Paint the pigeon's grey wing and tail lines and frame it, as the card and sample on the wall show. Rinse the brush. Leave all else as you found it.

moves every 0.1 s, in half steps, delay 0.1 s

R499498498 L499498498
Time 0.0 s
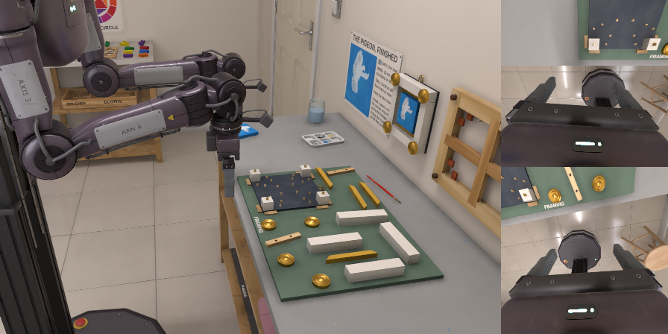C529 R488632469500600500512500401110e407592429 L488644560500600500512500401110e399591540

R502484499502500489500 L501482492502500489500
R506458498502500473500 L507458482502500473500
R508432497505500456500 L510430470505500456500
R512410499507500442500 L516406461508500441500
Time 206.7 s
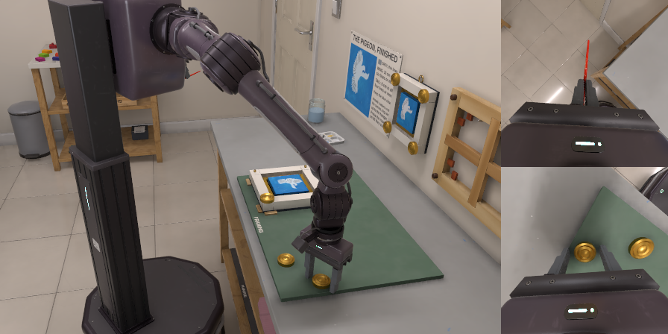C529 R542681440500600500427500568058e490558454 L434638695526591533579500438004e346551670

R497498500500500500460
R497498500500500500460
R498498501500500500460
R498498501500500500460
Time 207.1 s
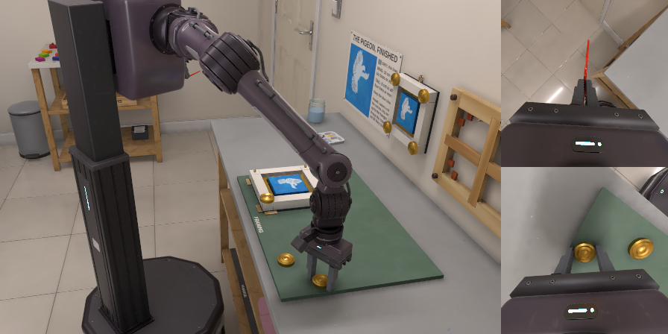C529 R542681440500600500427500568041e490558454 L434638695526591533579500438004e346551670

R497498500500500500490
R497498500500500500490
R497498500500500500490
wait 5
R499474508e480496490
R500452523e470486490
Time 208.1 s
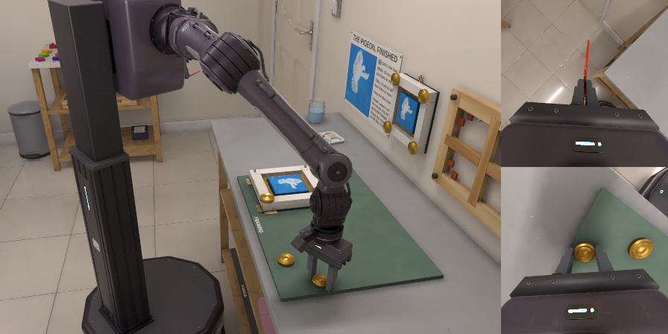C529 R542681440500600500427500568040e490558454 L434638695526591533579500438004e346551670

R499460558e476482491
R499476596e490492497
R503484615e499500498
R503486618e510506503
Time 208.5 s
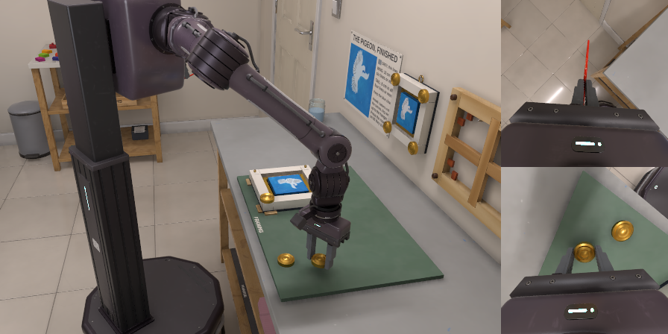C529 R542673453500600500427500568040e485556452 L434638695526591533579500438004e346551670

R503488618e519508506
R502488616e531508512
R502486616e538510514
R502486616e546514521
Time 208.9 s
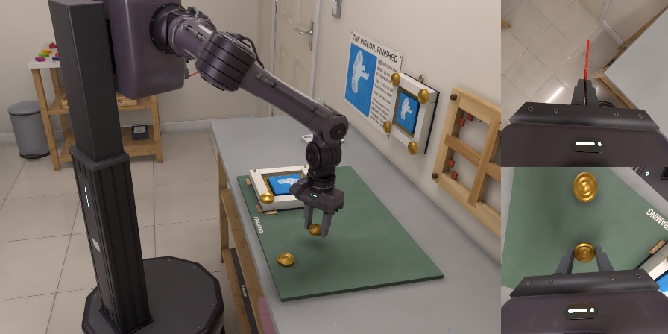C529 R543670482500600500427500568040e491558454 L434638695526591533579500438004e346551670

R502486616
R502488616
R502488616
R503490615
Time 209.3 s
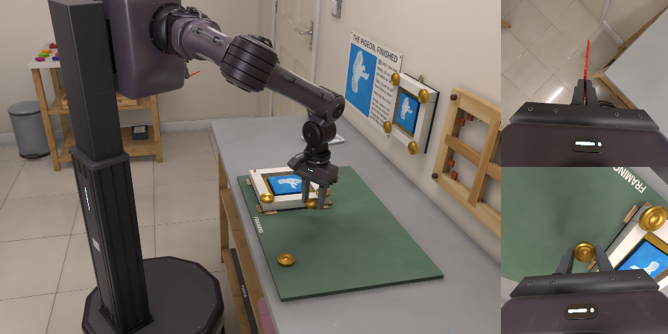C529 R544668505500600500427500568040e501560459 L434638696526591533579500438004e346551670

R502494616
R502498616
R502500616
R502502616502500499500
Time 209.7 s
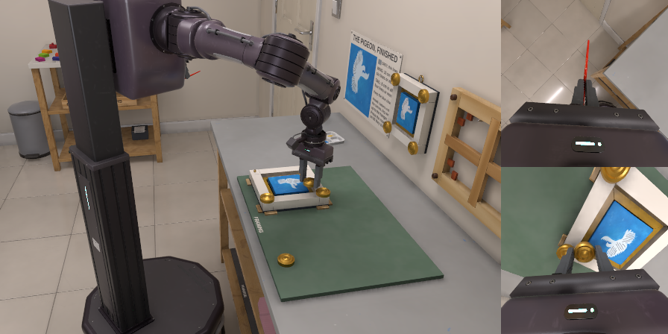C529 R545667531500600500427500568040e518562473 L434638696526591533579500438004e346551670

R502502613
R502500606e550506597
R500500583e537500582
R500500557
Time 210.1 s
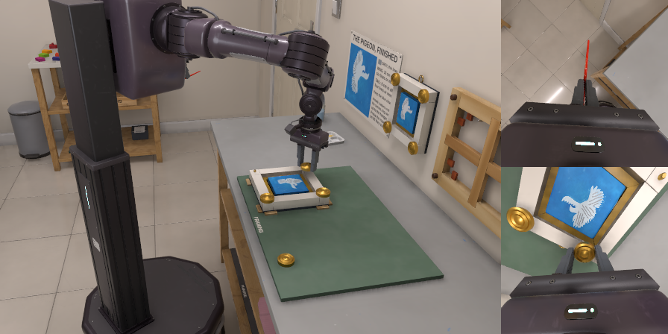C529 R546668559500600500427500568040e532563497 L434638696526591533579500438004e345552669

R499500528
hold
hold
hold
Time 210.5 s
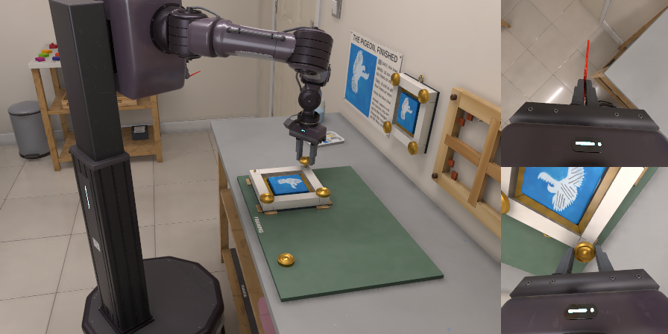C529 R546668565500600500427500568040e533564500 L434638696526591533579500438004e345552669

hold
hold
R498502497
R495504494
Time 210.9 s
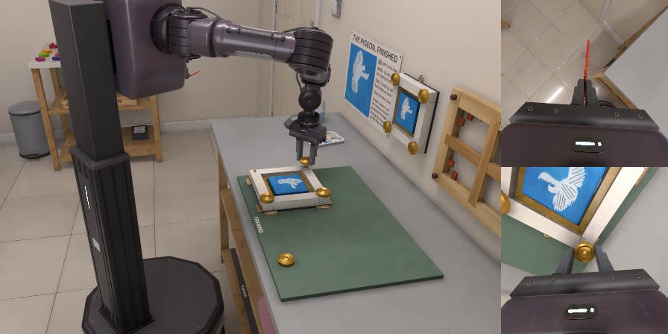C529 R546668565500600500427500568040e533564500 L434638696526591533579500438004e345552669

R498508494
R499510496500502500500
R499510498
R497508500
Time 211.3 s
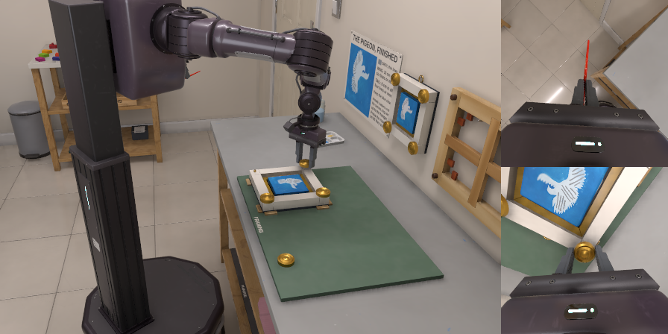C529 R545670564500600500428500569040e533565501 L434638696526591533579500438004e345552669

R497506500
R499504498
R499502498
R499500498
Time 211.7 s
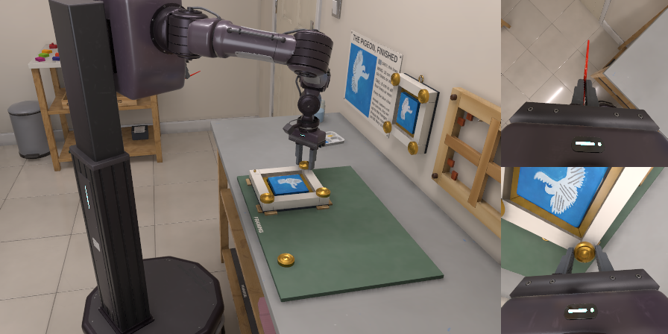C529 R545672564500600500428500569040e534565501 L434638696526591533579500438004e345552669

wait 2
R499504498
R499510498
R499512498
R498516497
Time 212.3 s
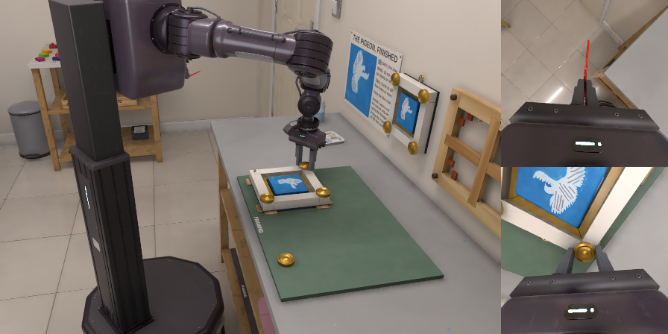C529 R545672564500600500428500569040e534565501 L434638696526591533579500438004e345552669

hold
R498514497
R498508497
R498500497
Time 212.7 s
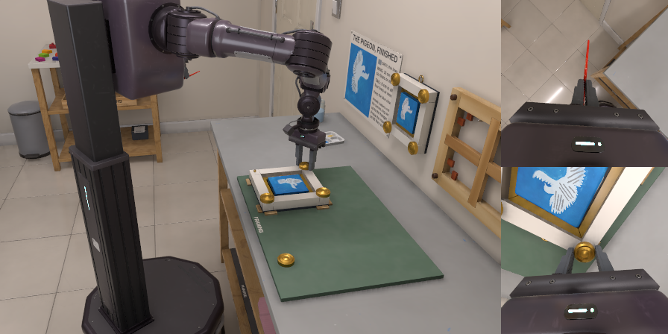C529 R545672564501600500428500569040e534565501 L434638696526591533579500438004e346551670

R498496497
R498494497
hold
hold
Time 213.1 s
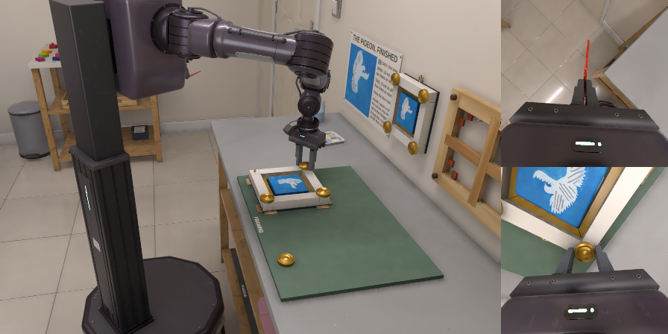C529 R545672564500600500428500569040e534565501 L434638696526591533579500438004e345552669

R499496498498500501500
R499496498
hold
hold
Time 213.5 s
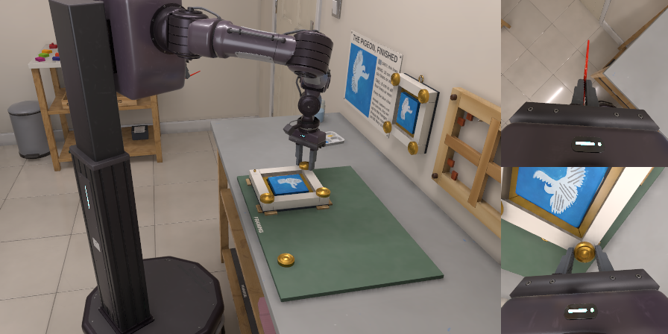C529 R545672564500600500428500569040e534565501 L434638696526591533579500438004e345552669

R499498498500500500512
R499500498
hold
hold
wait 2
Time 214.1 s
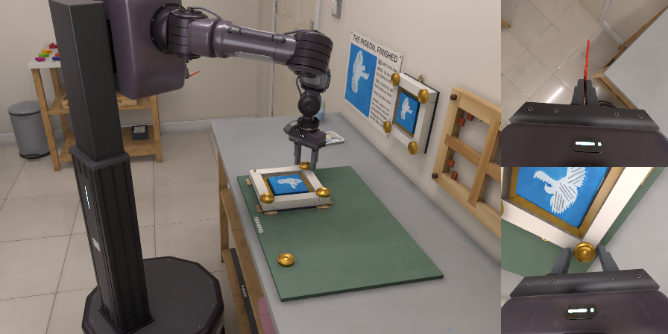C529 R545672564500600500427500569052e534565501 L434638696526591533579500438004e345552669

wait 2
R497474492500500500506
R493454480
R486466445
R479490406
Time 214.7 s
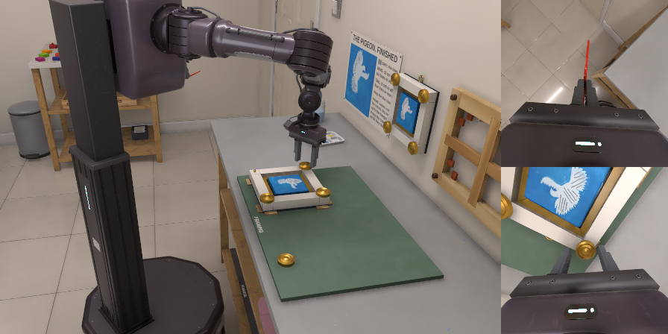C529 R545667562500600500428500569052e533564498 L434638696526591533579500438004e345552669

R476500388
R475504386
R475506386
R475506386
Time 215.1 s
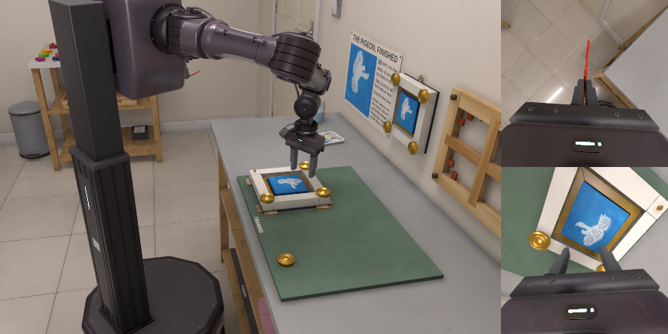C529 R540666540500600500428500569058e521562477 L434638695526591533579500438004e345552669

R476508388
R475508389e414490435
R473508388e412490443
R475508389e414486455
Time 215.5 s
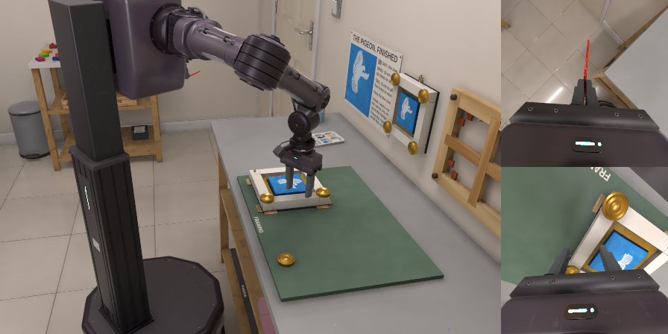C529 R535668515500600500427500569058e503560460 L434638696526591533579500438004e345552669

R475510386e418486464
R476510388
R476508388
R475508389e443480488
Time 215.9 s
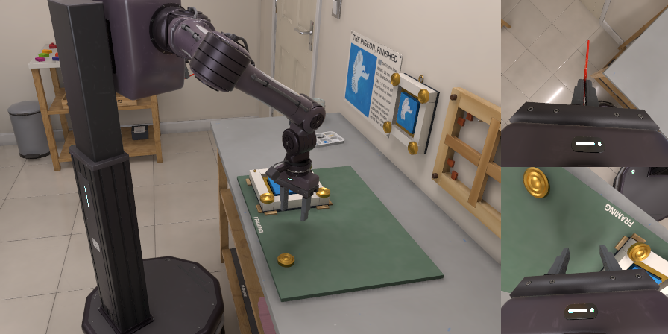C529 R530670490500600500427500569058e484556452 L434638695526591533579500438004e346551670

R476508391e451484492
R478508397e461486494
R482506419e476488498
R488504447e483494498
